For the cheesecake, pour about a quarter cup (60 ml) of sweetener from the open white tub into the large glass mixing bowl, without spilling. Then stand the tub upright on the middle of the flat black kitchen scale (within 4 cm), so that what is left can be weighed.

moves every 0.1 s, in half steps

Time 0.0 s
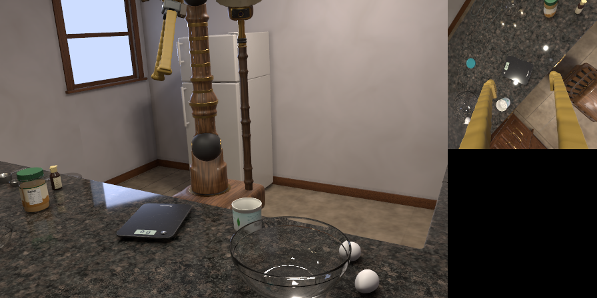C517 R449535558479594474472519594140

hold
R504504498499498502500
R509508495497494503500
R519518490495486506500
R530532486494478511500
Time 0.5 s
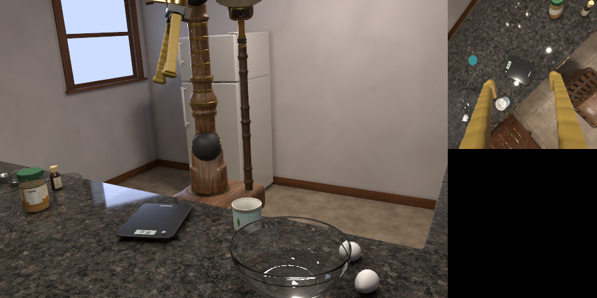C517 R452539557477593470464520591140

R541538482491472514500
R545542480489470514500
R546546478489470514500
R549548478489470514500
R550550476489468514500
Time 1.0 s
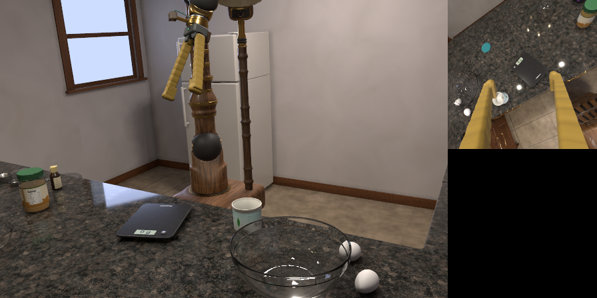C517 R465551550474585455437520575140

R551552475489468514500
R554556474490470512500
R557558471490468512500
R558562470487468513500
R561566470487468513500
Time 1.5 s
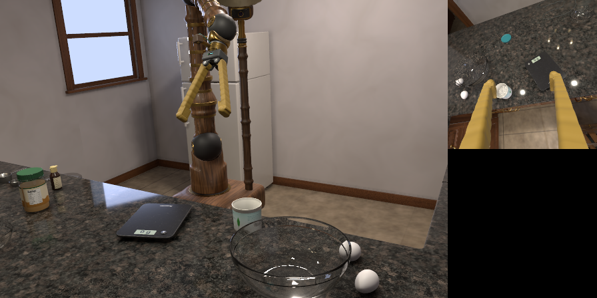C517 R481568543477576440416515552140

R562570468490470512500
R561574467490470512500
R561576467491472511500
R558576467492474509500
R553578466492476509500
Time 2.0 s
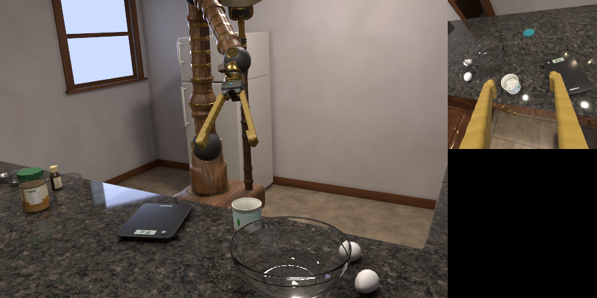C517 R497588533485569429404507528140

R546574468494480508500
R542572470493482505500
R537572471493484505500
R531574471496486505500
R523570472496488505500
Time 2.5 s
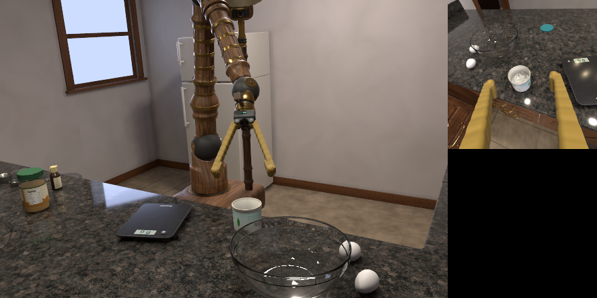C517 R507607526490565424401502514140

R513564474497490503500
R508546481497494500500
R504528488497496500500
R501512496
hold
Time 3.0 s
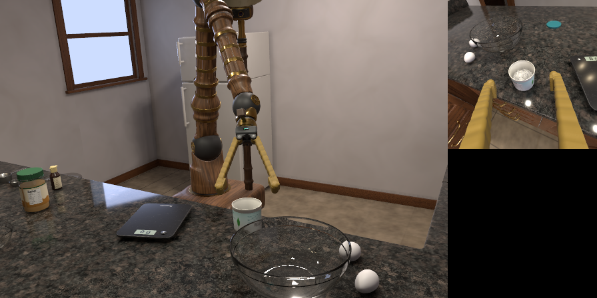C517 R510619521493563423400500509140

hold
hold
hold
R499506492500500500472
R498516480
R497530466
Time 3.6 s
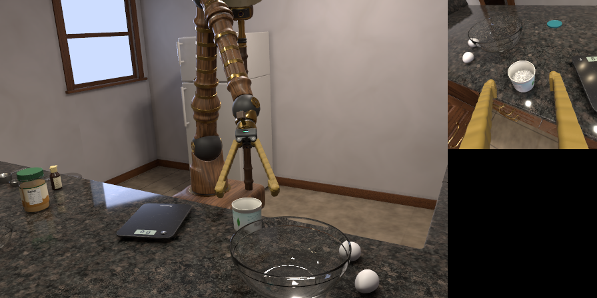C517 R509621518494563423400500509136

R497540453
R498542449
R497536456
R497526469
R499516479
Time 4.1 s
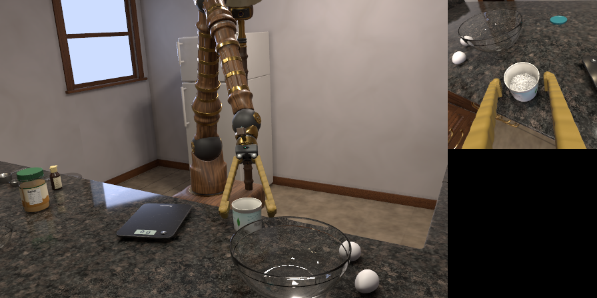C517 R509631507493563423400500509112

R499508489
R500502497
hold
R499500502500500500461
hold
R500498500
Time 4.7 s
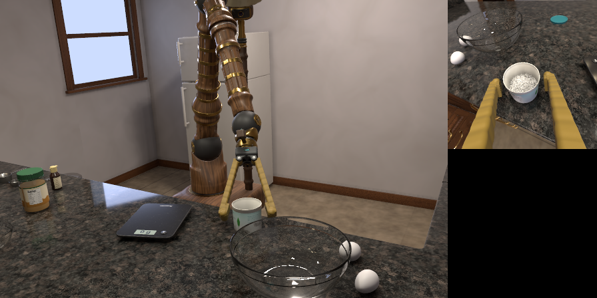C517 R508632506493563423400500509112

hold
hold
hold
hold
hold
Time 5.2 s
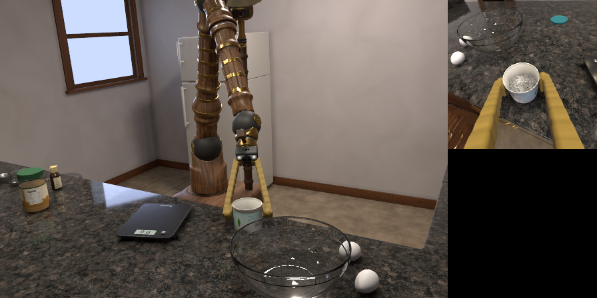C517 R509632506494563423400500509088

hold
hold
hold
hold
hold
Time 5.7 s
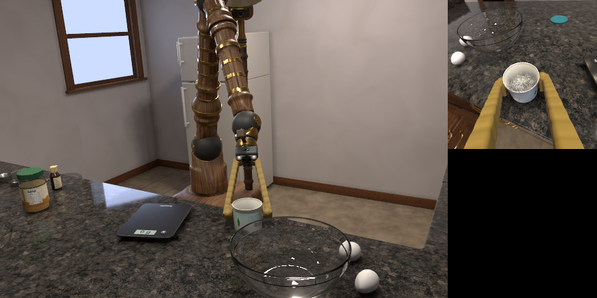C517 R509632506494563423400501509086

hold
hold
hold
R500488500
R500474500
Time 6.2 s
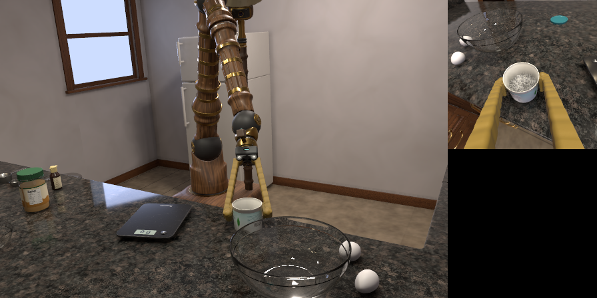C517 R509631506494563423400500509086

R501450498
R502430494500504497500
R508416484500510490500
R514412470498516483500
R523416452495520481500
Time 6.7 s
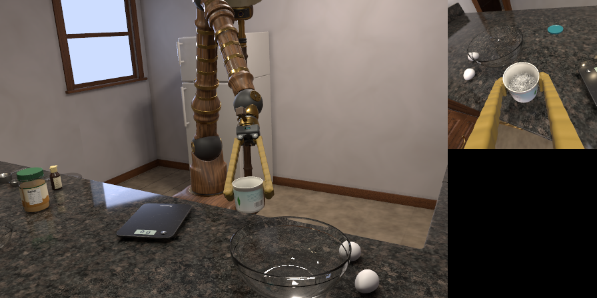C517 R510612503493564423402507516085

R530428434495524478500
R536444421495526475500
R542456413495526475500
R542468410493526474500
R542476408493524474500
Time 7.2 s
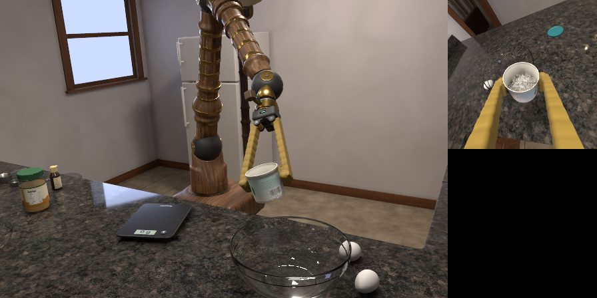C517 R521598481488564424413530539085

R542482408493524474500
R542486408493526474500
R542490408492526475500
R542494408492526475500
R540496409490524474500
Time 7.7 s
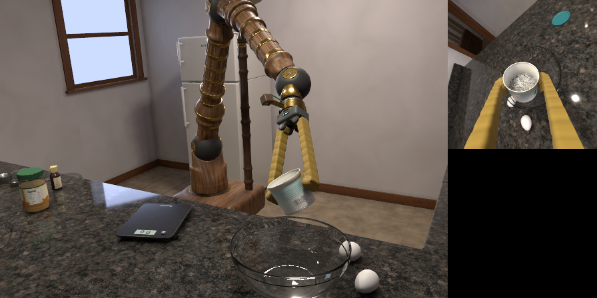C517 R533595455485564425435551557085

R541498412490524474500
R538502418490524477500
R534502427491520480500
R524502448493514484500
R516500467495508491500
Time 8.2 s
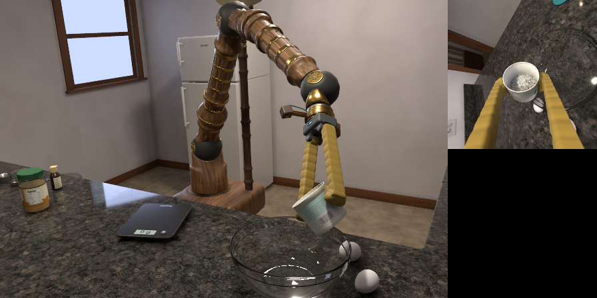C517 R543596434482564425460565565085

R508498484497504495500
hold
hold
R499498502
hold
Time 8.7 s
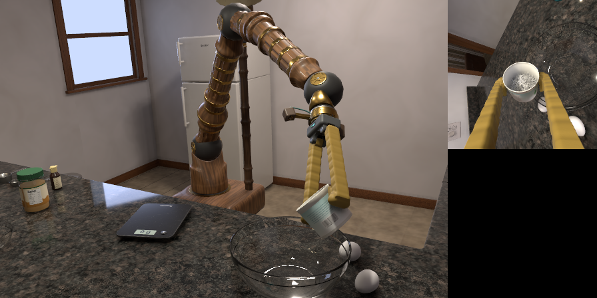C517 R544596432482563424463567564085

hold
hold
hold
hold
hold
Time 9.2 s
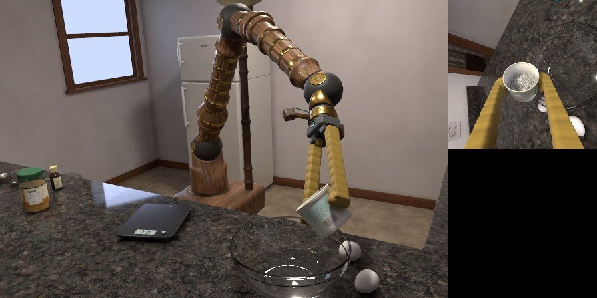C517 R544596432482563424463567564085

R498498499500504497500
R498500496499508492500
R498502493495514483500
R496504492492518478500
R494510492492520475500
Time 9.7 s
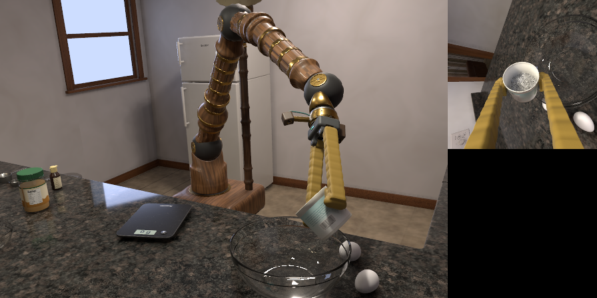C517 R543597431482563424478572565085

R492514491493522474500
R492516491494524472500
R492518491494524472500
R489520491493522474500
R488518493491522472500
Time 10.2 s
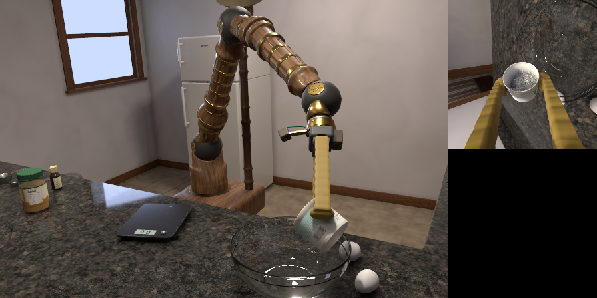C517 R541602428482563425512577562085

R487516494491522472500
R488516496493522474500
R487512497493522474500
R487508497492520475500
R488506498492518478500
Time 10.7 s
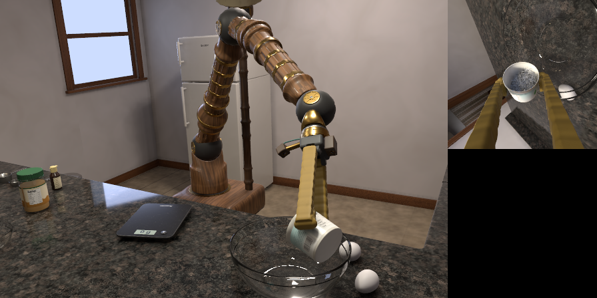C517 R537606427482562424544575550085

R490504500492516481500
R492502501493514484500
R492502501491512485500
R492504501487512487500
R492504504484512487500
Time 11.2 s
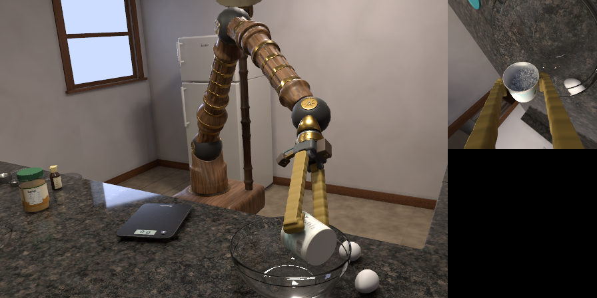C517 R535608427481558421561570537085

R493498505484510487500
R493494505485510490500
R493492505484510492500
R495492506481508492500
R495494506485506493500
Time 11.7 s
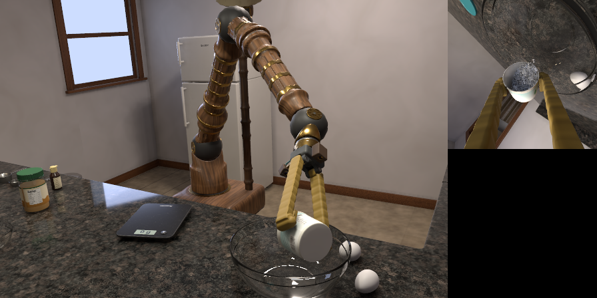C517 R533606428479547414571568520085

R497496503488504496500
hold
R499498502
hold
R500498500498500499500
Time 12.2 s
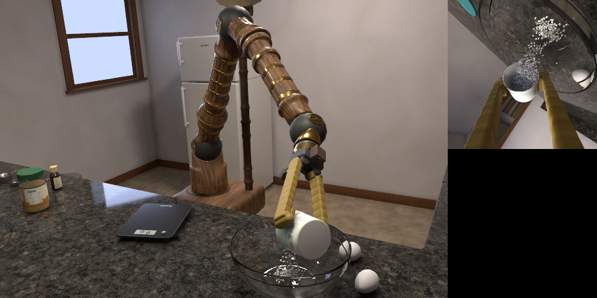C517 R533606429479543412572567515084

hold
hold
hold
hold
hold
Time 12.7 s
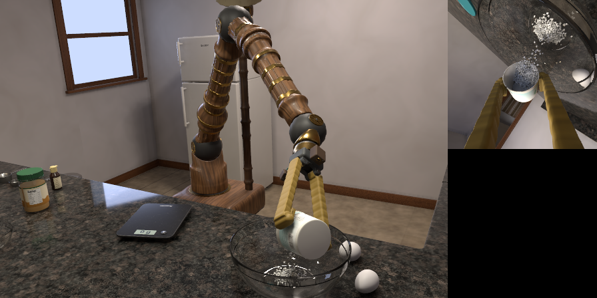C517 R533606428479543412573567515084

hold
hold
hold
hold
hold
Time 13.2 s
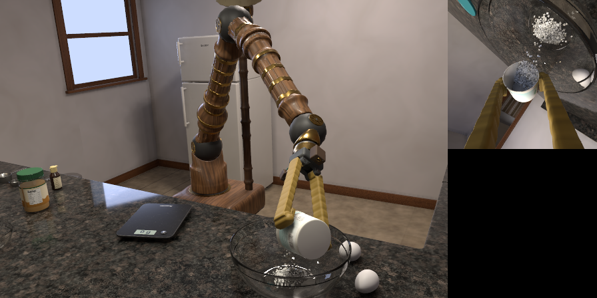C517 R533606428479543412573567515084

R500500500506498502500
R501502498512496504500
R504504495518494507500
R506508492522490510500
R511504493524486515500
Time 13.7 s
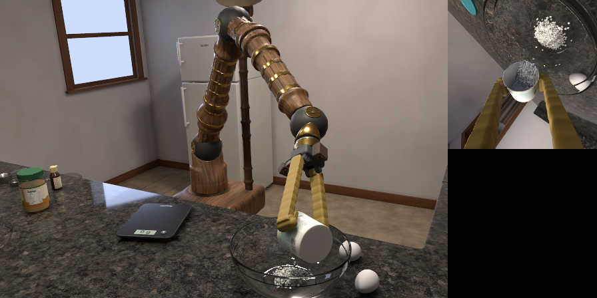C517 R533607427480552417568568527084

R512498494523484519500
R514492499519482521500
R514492501515478523500
R509486505513478526500
R498482509510480529500
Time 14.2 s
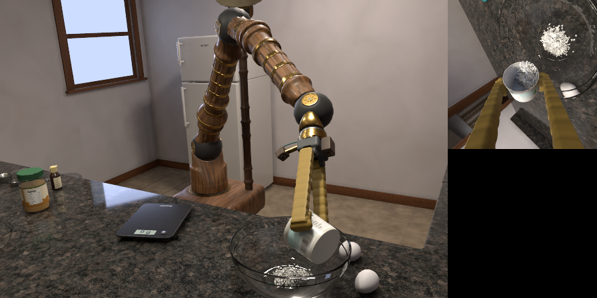C517 R537606427482562424545574550084

R485472519509480530500
R472466531509482530500
R458466543512482530500
R448470551512482530500
R443474557512484530500
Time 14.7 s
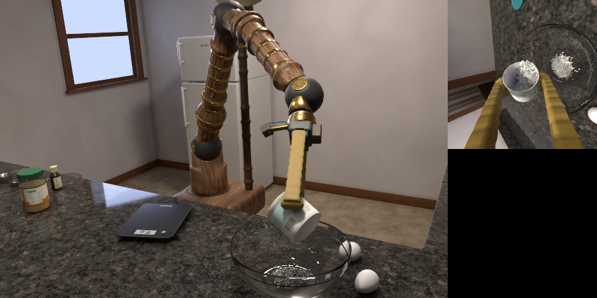C517 R528598436478563425512578562084

R438478563512484530500
R435482568512484530500
R430484570512484530500
R428488573512484530500
R427492574514484530500
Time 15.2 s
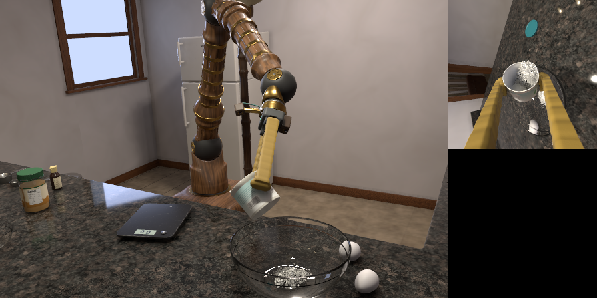C517 R509593455473562427479570568084

R425494576514484530500
R424498578514486527500
R424500578514486527500
R423502576514486527500
R425504576514486527500
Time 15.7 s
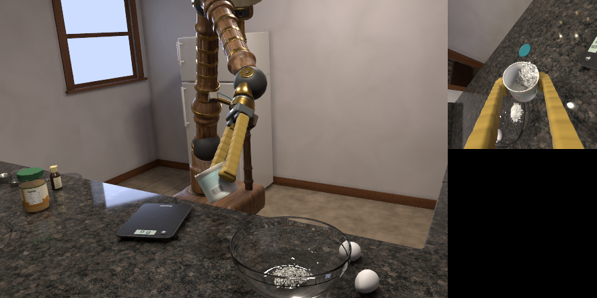C517 R488593476468563429451553569084

R425508576515488525500
R425510576514488524500
R425512576514488524500
R425518576514488524500
R427520574515488523500
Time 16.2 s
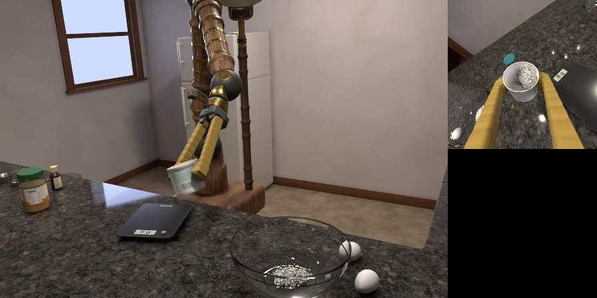C517 R467597497463563432431531566084

R428526573515488523500
R429532571515488523500
R430540570514490521500
R436548566513490519500
R446562554510492516500
